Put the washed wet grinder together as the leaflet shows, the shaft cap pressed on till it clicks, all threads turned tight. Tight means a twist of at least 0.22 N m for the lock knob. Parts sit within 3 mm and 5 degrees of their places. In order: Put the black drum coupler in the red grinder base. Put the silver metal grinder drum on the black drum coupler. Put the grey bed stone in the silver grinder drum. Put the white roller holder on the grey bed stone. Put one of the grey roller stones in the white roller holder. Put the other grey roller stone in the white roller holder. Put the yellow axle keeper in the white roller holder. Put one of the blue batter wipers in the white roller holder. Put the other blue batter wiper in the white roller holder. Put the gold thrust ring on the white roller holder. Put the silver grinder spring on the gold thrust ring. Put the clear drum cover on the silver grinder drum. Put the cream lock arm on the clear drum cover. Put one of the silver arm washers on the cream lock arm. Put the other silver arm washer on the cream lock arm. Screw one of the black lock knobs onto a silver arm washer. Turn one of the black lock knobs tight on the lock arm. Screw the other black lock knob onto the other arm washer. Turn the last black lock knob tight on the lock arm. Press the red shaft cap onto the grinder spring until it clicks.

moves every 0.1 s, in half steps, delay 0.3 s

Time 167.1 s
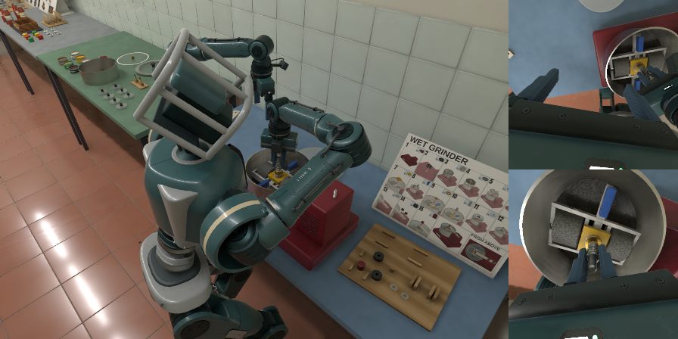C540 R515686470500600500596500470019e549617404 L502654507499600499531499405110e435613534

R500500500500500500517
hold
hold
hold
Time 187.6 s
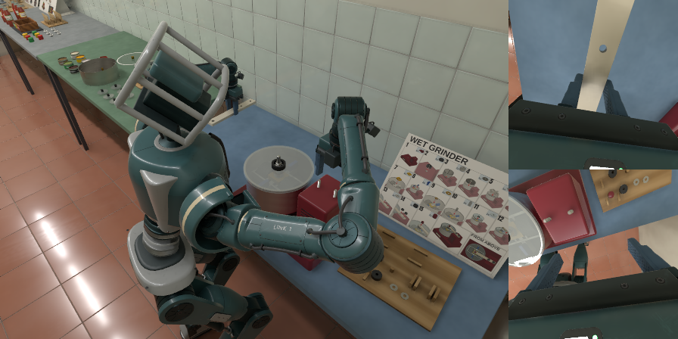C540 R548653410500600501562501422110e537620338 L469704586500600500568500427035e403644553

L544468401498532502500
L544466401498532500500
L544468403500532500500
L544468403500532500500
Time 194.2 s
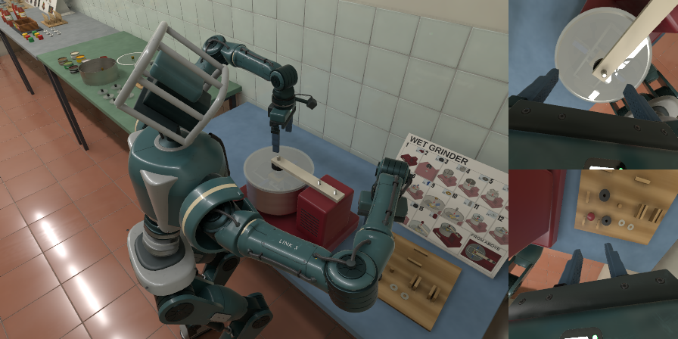C540 R576689396499600501597501475038e538637331 L516663477499600500463500407110e467610529

R552578474500464500500 L451482582502462500500e421508540
R550576474500466498500 L451482582502462502500e421512534
R546574478500468498500 L451480582500464502500e421518532
R540566481500474498500 L451480582500464500500e424520528
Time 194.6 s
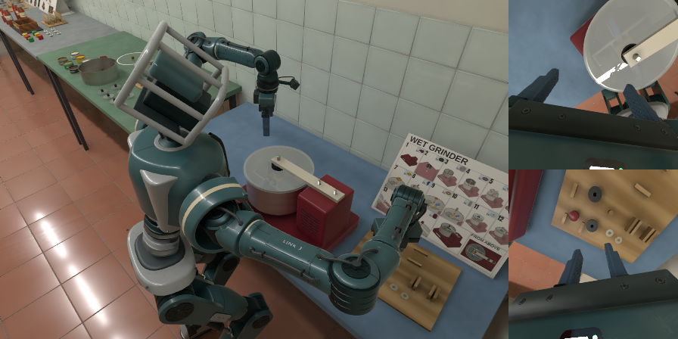C540 R587706390499600500600501500038e540641332 L505660495499600499491499400110e450610541

R523554490500484498500 L451482582500462500500e426522522
R508538497 L454484577502466502500
R500520500 L470490548502478502500
L491496517
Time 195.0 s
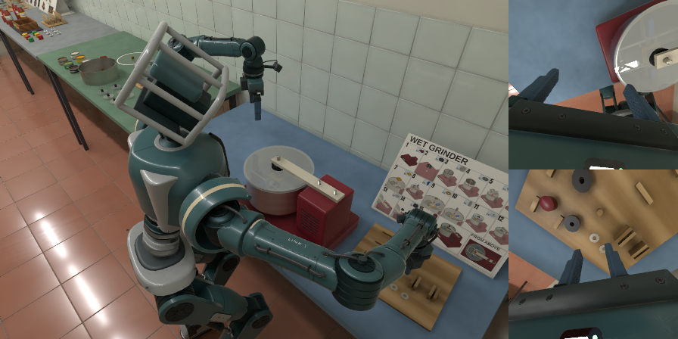C540 R597721385500600500598500521038e543646336 L494656512499600499518499402110e432614547

hold
hold
hold
hold
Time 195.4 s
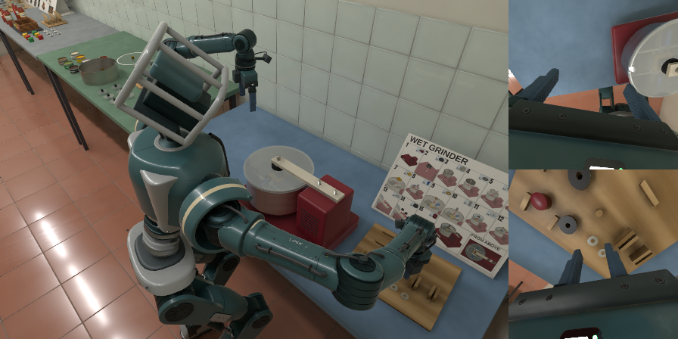C540 R597725385500600500597500523038e543648337 L489654521499600499531500405110e423617550

R500520500
R500542500
R500552500
R500546502
R498534500e507506511
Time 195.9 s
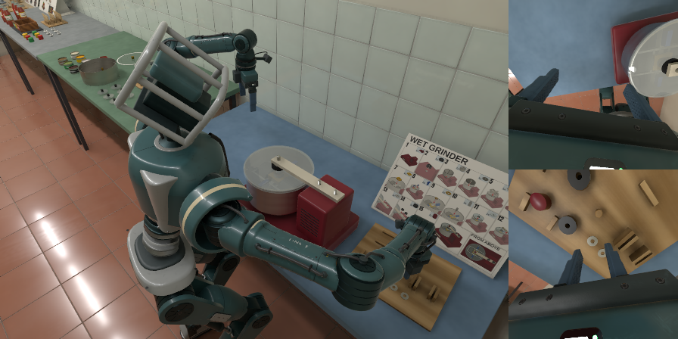C540 R597726385500600500597499523038e544648337 L489654521498600499531500405110e424617549

R500522500
R500510500
hold
R498504500500500502462
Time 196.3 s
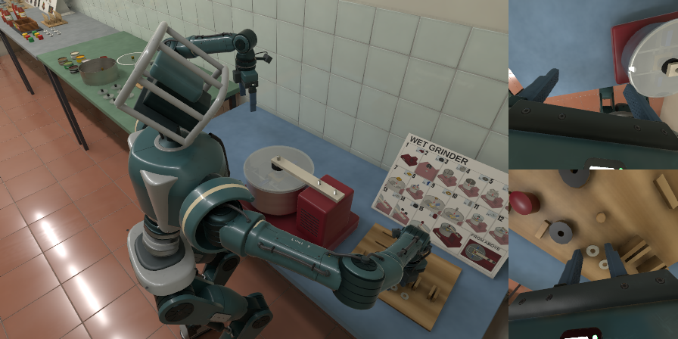C540 R597736385500600500597500523038e545651340 L489654520498600499531500405110e424617549

hold
hold
hold
hold
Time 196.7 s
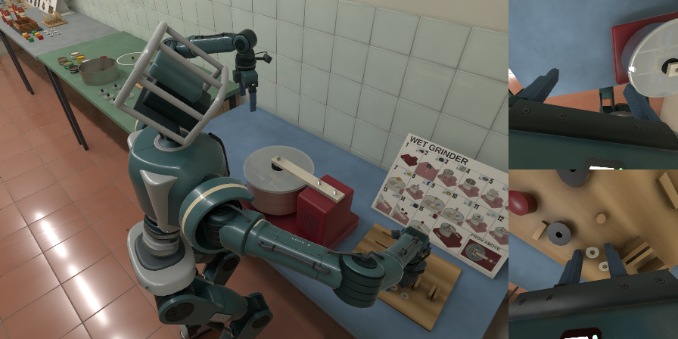C540 R597737386500600500597500523036e545651340 L489654520498600499531500405110e424617549

hold
hold
hold
R498474498
R498442498
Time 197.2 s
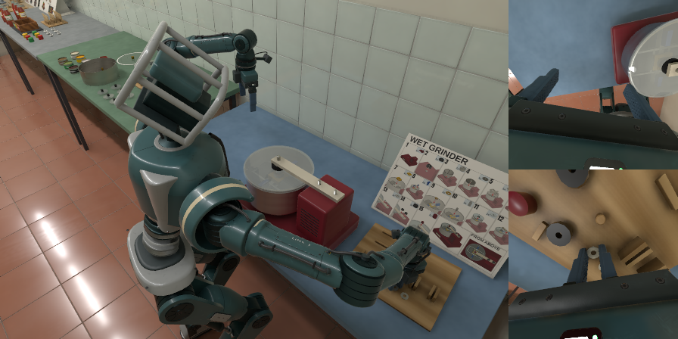C540 R597737386500600500597500523019e545651340 L489654521498600499531500405110e424617549

R502414502
R498402504
R489402511e491468487
R478410522e491464491
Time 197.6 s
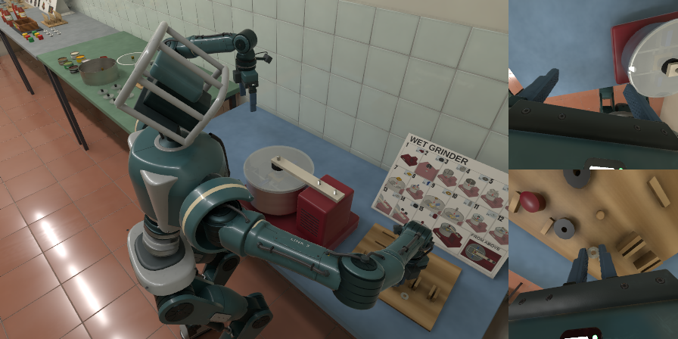C540 R597729385500600500597500523019e544649339 L489654520498600499531500405110e424617549

R465420537e494474496
R454424548e498476502
R448426552
R446430554
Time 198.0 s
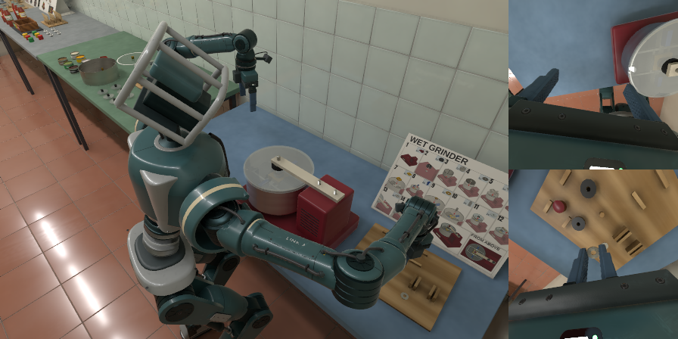C540 R593709389500600500597500522019e542642335 L489654520498600499531500405110e424617549

R445430556
R445430556
R445428556
R447430556
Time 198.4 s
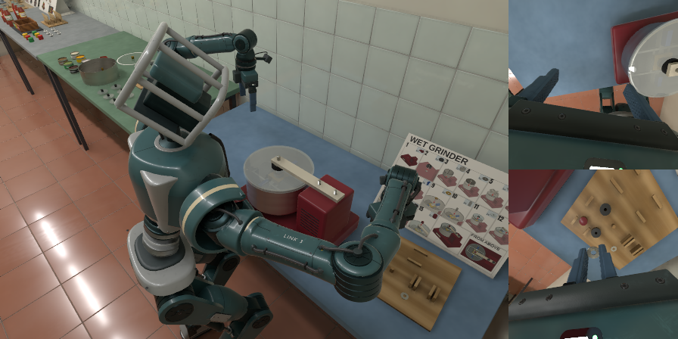C540 R582693400500600500597500523019e542637336 L489654520498600499531500405110e424617549

R445432556e509460535
R443434558e507456537
R441442561500500500500
R437454565
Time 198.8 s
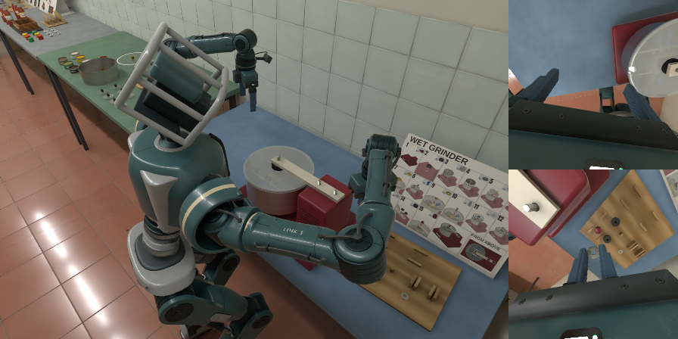C540 R570678412500600500597500523019e543632341 L489654520498600499531500405110e424617549

R432464569
R430470571
R435478565e503464558
R445486556
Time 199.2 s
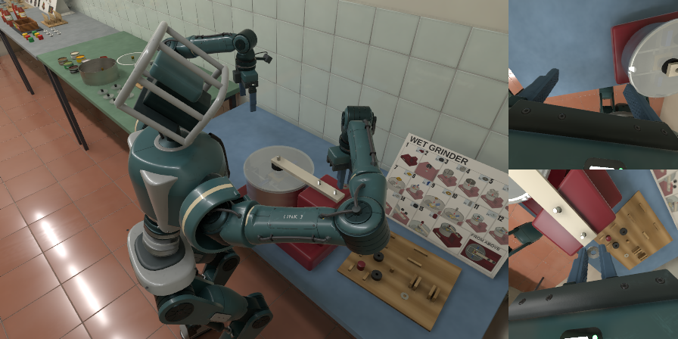C540 R557666425500600500597500522019e545623350 L489654521498600499531500405110e424617549

R469504534
R489522511
R500522500
hold
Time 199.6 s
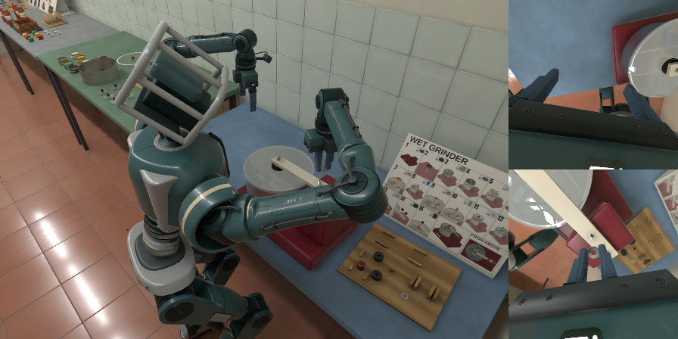C540 R544662438500600500597500523019e546616362 L489654521498600499531500405110e424617549

hold
hold
R500518498
R500536498
R502540500
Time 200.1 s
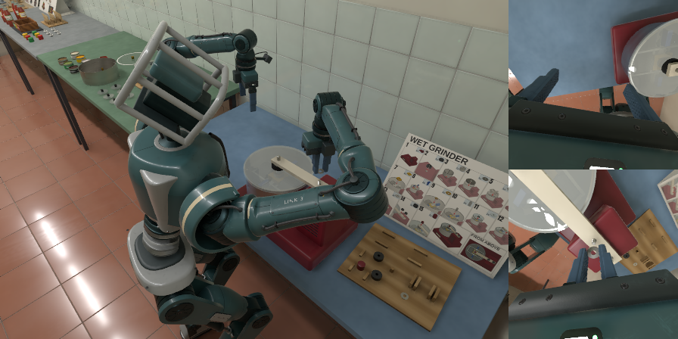C540 R543665439500600500597500522019e547617364 L489654521498600499531500405110e424617549

R502532500
R500522500
R500514500
hold
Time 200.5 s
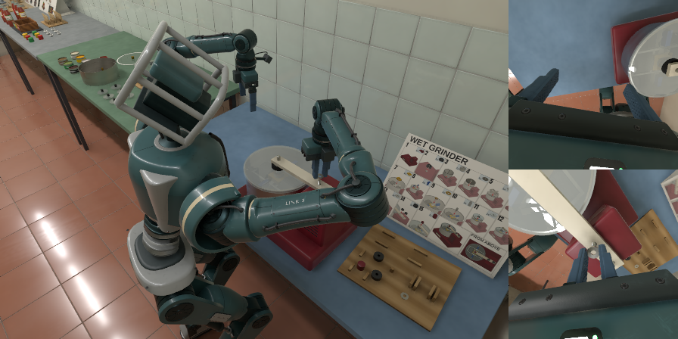C540 R543671438500600500597500523019e548620363 L489654520498600499531500405110e424617549

hold
hold
R500512500
R500520500e500502500
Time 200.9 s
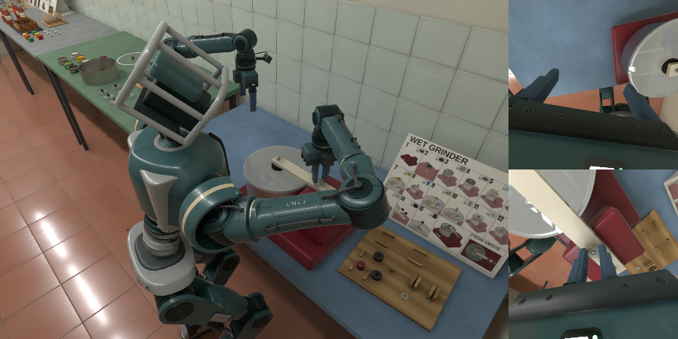C540 R544675438500600500597500523019e548621363 L489654520498600499531500405110e424617549

R500516498
hold
R500502500
hold
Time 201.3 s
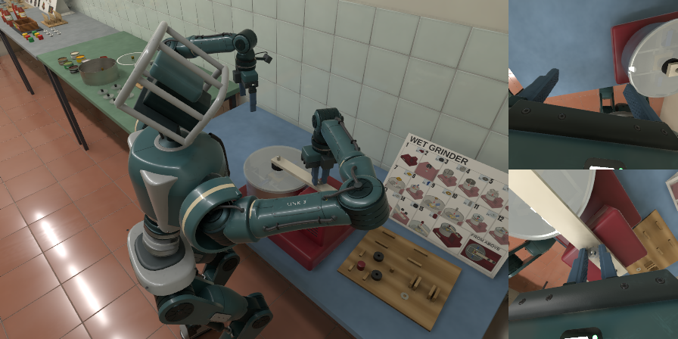C540 R544677438500600500597500522019e549622363 L489654521498600499531500405110e424617549

R500500500
hold
R500500500500500500513
R500500500
hold
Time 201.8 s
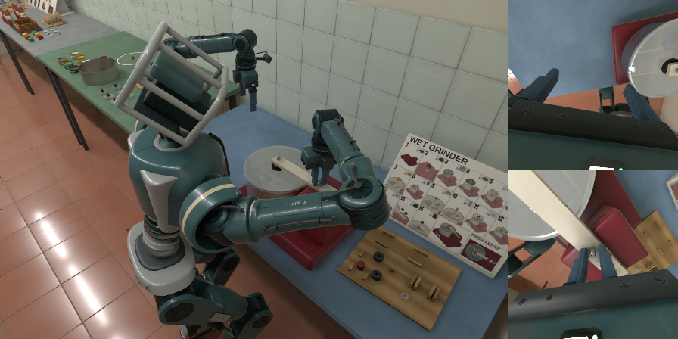C540 R544678438500600500597500523019e549622363 L489654520498600499531500405110e424617549

hold
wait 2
R500488500
R500476498500500498506
R511462487500502498500
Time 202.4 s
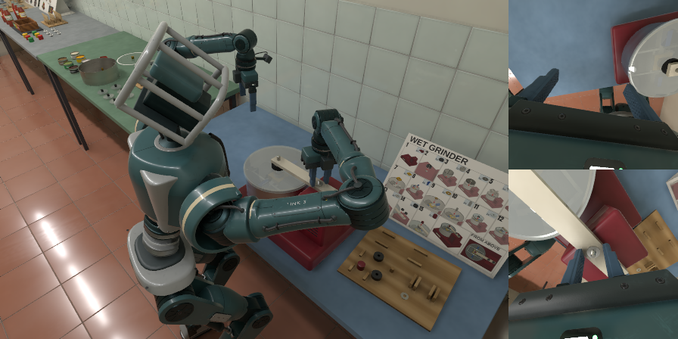C540 R544678438500600500597500523032e549622363 L489654520498600499531500405110e424617549

R526454472500506500500
R548468450500512500500
R566488433500516500500e487514441
R572500424500518500500e483518436
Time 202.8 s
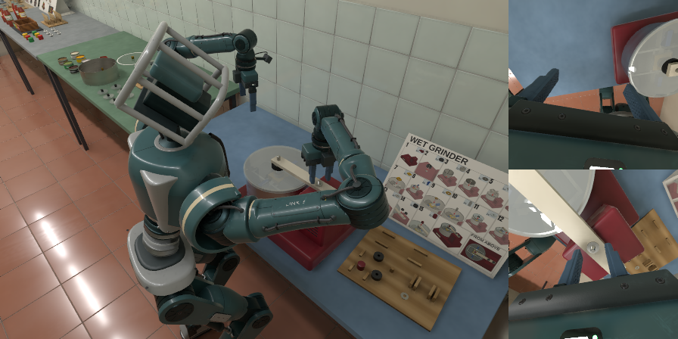C540 R544673437501600500598499522038e548620362 L489654521498600499531500405110e424617549

R572504426500520500500e484520445
R566526431500518500500e488530451
R561550439500516500500e491534459
R557564442498514500500e491534463
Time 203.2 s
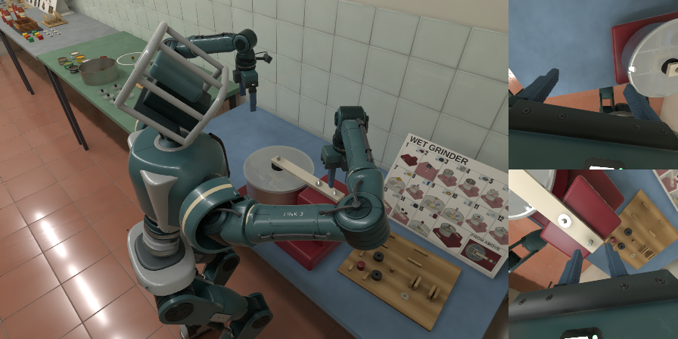C540 R557669424500600501599500511038e545622350 L489654520498600499531500405110e424617549

R555570444498514500500
R553572444500514500500
R553572444500514498500
R555572444500514498500
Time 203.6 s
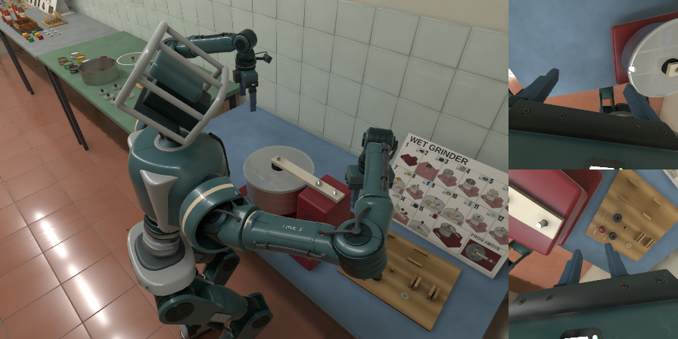C540 R571678411500600500600500499038e543629341 L489654520498600499531500405110e424617549

R554572446500514500500
R552572446500514500500
R552572446500514498500e500518496
R553572444500514498500
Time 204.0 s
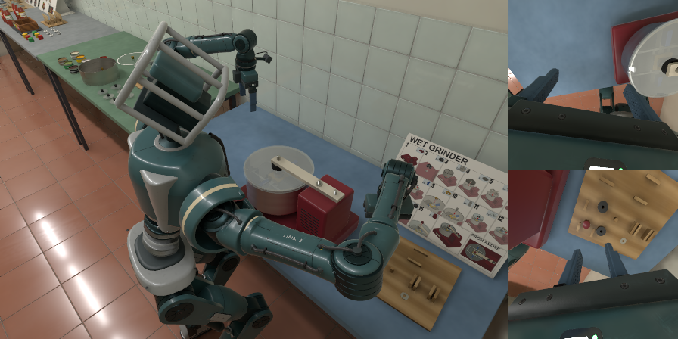C540 R582693399500600501599500489038e541637336 L489654520498600499531500405110e424617549

R553570444500512500500
R548568450500512500500
R541564459500510498500
R526552476498506498500
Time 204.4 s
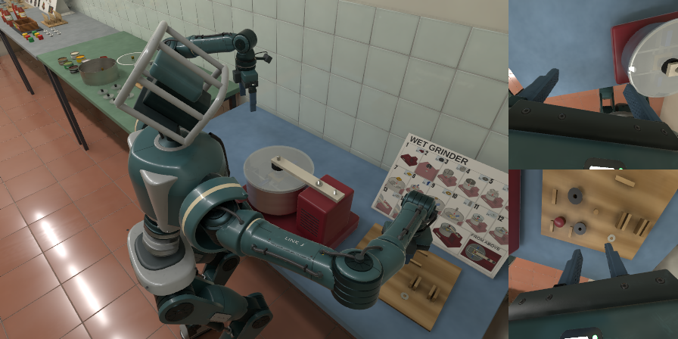C540 R594709387500600501598500478038e541641335 L489654520498600499531500405110e424617549

R509536493
R500518500
hold
hold
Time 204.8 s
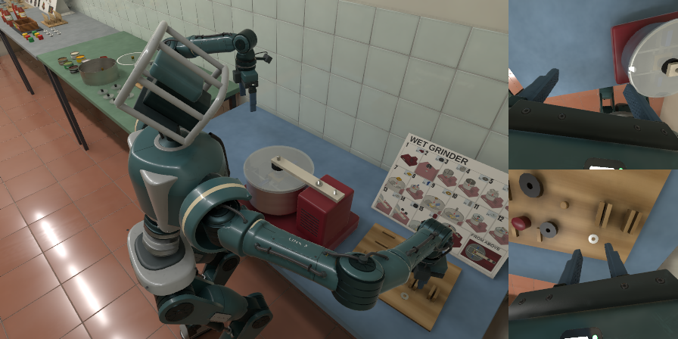C540 R603722378500600500596500472038e543646337 L489654520498600499531500405110e424617549

hold
R500522502
R498544502502502500500
R498552500e509512511
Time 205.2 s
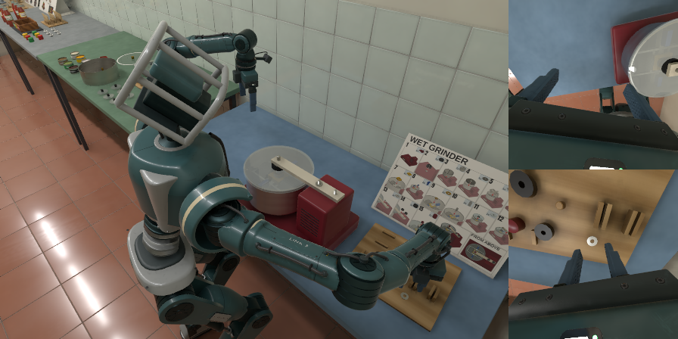C540 R603725378501600500596499471038e544647337 L489654520498600499531500405110e424617549

R498546500
R500534500
R498524500
R500510500
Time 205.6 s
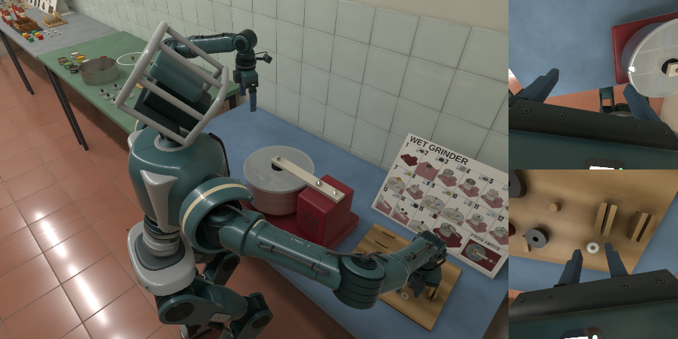C540 R603734378501600501596500471038e545650340 L489654520498600499531500405110e424617549

hold
hold
R500506500500500502462
hold
hold
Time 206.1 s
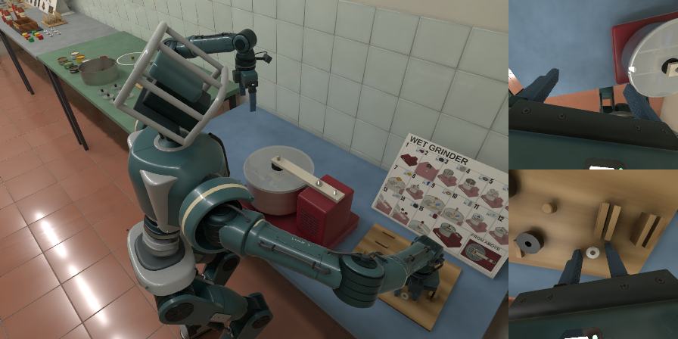C540 R603737378501600501596500471038e545651340 L489654520498600499531500405110e424617549

R496506500
hold
hold
hold
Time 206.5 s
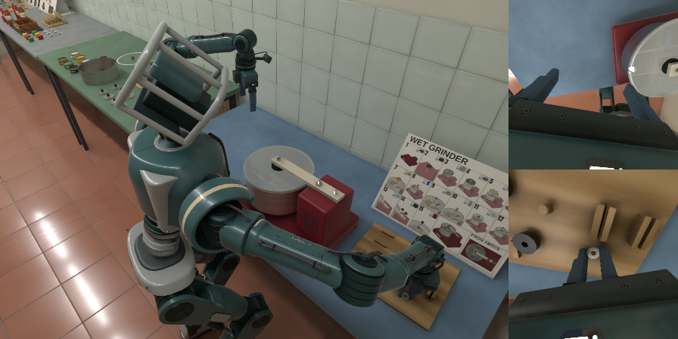C540 R603737378500600500596500470020e545651341 L489654521498600499531500405110e424617549

hold
R496474500
R496440500
R500410500
R496400502
R487402513500496500500e489464485
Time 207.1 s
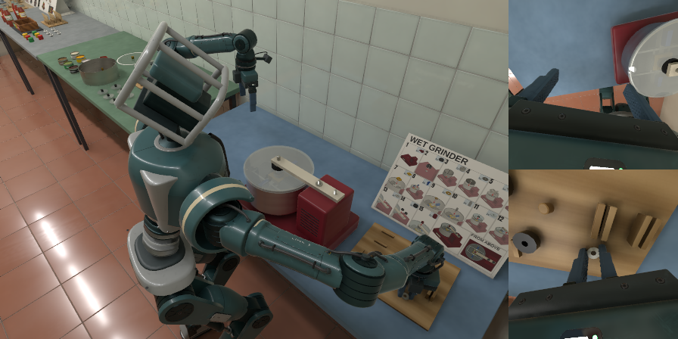C540 R602735378500600500596500471020e545651340 L489654521498600499531500405110e424617549

R474410526500490500500
R458420543500486500500
R445428556500484500500
R441434561500482502500
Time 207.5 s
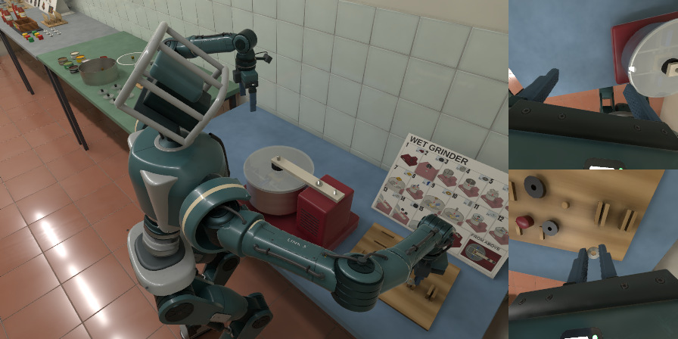C540 R601715379500600501596500472019e542644335 L489654520498600499531500405110e424617549

R441434561500480502500
R441432563500480502500e503472512
R439432561500482500500e505468516
R441432561500482500500e506468521
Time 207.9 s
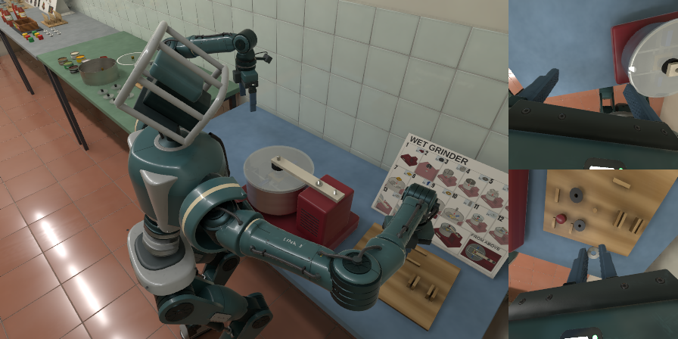C540 R590699390500600501599500483019e540639333 L489654520498600499531500405110e424617549

R441434561500482502500e510468527
R441434561500480502500e511466533
R439432563500480500500e509464533
R439434563502480500500e509462541
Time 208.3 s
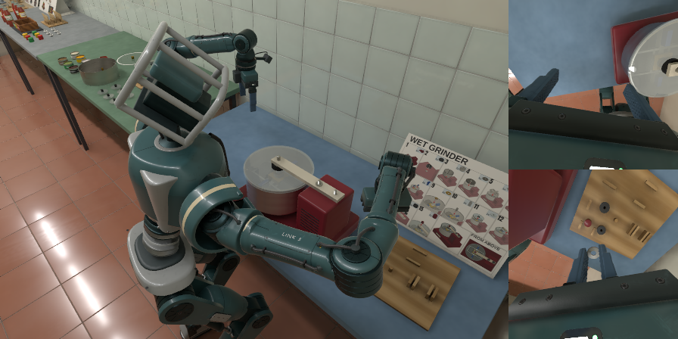C540 R577684403501600501600499497019e541633337 L489654520498600499531500405110e424617549

R439440563500482500500
R441450561500482500500
R448462554500484502500 L500500500
R469492534502490502500
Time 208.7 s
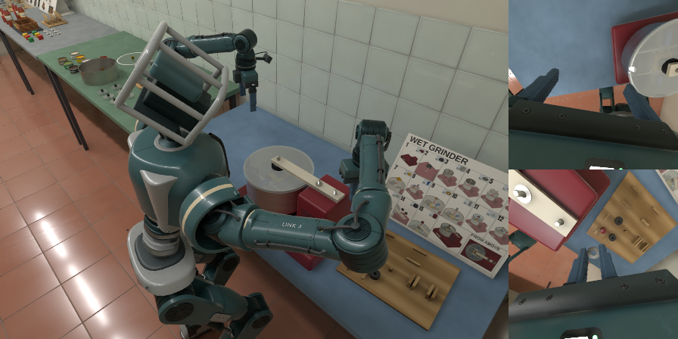C540 R564670416500600501599499512019e543625344 L489654520498600499531500405110e424617549

R491518511
R500522500
hold
hold
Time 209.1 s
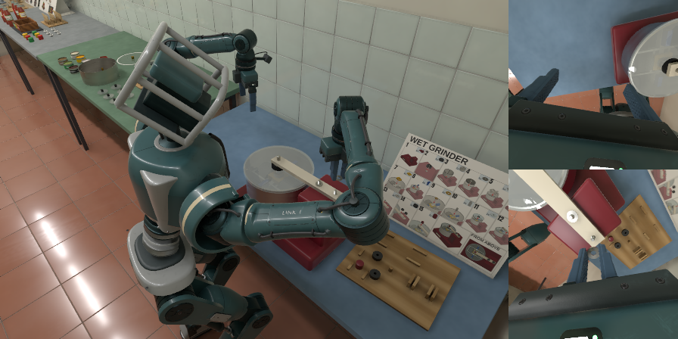C540 R553662427500600501597500522019e545620353 L489654521498600499531500405110e424617549

hold
R500518500
R500536502498500500500e504506500
R500542502
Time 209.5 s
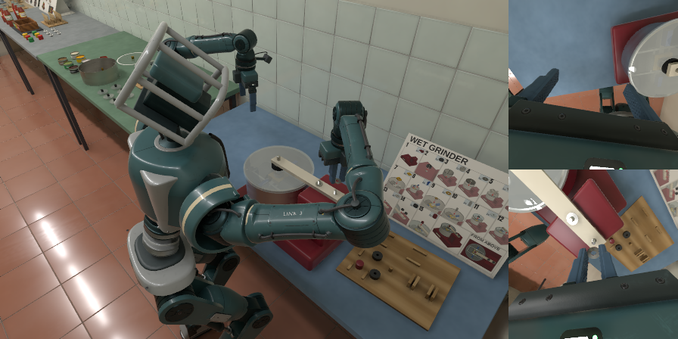C540 R553665427500600501597500522019e545621353 L489654521498600499531500405110e424617549

R500534500
R500524498
R500514500
R500506500
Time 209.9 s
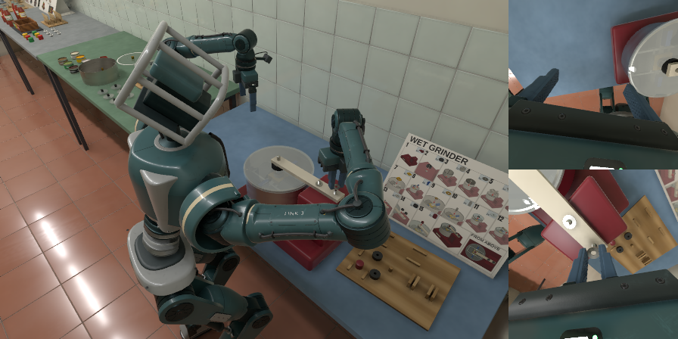C540 R553672428500600500597500522019e546622353 L489654521498600499531500405110e424617549

R500502500
hold
hold
R500512500
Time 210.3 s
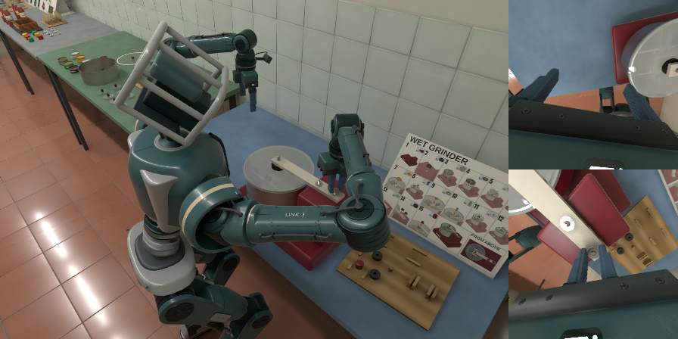C540 R553675427500600500597500522019e546624353 L489654520498600499531500405110e424617549

R500520500
R500516500
R500506500
hold
hold
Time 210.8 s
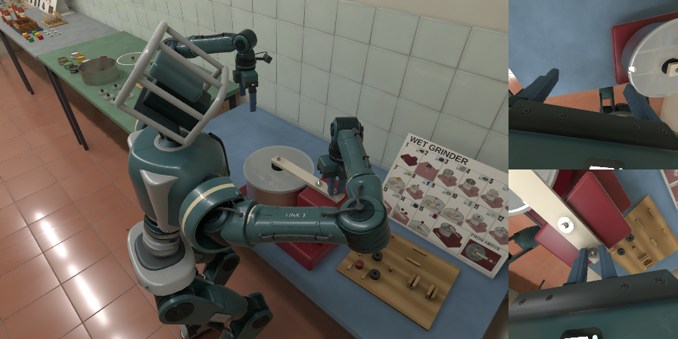C540 R554678427500600500597500522019e547625352 L489654520498600499531500405110e424617549

R500500500500498498513
hold
R500498500500500500500
hold
R500500500
